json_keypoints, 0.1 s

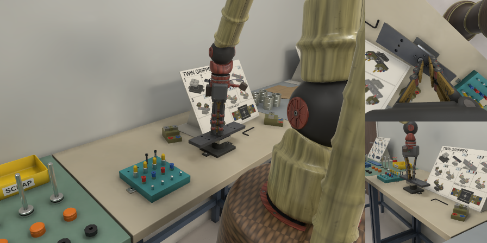R 421 -317 93, 1 0 -100, -49 87 -1, 15. Camera -35 507 504, 55 -74 -38, -80 -60 1
{"arm": {"points": [419.8, -316.7, 213.5, 429.3, -332.7, 93.6, 411.9, -301.8, 93.4]}}

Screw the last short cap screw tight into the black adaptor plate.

{"arm": {"points": [422.6, -319.4, 213.2, 438.2, -328.8, 93.3, 407.7, -310.7, 93.1]}}
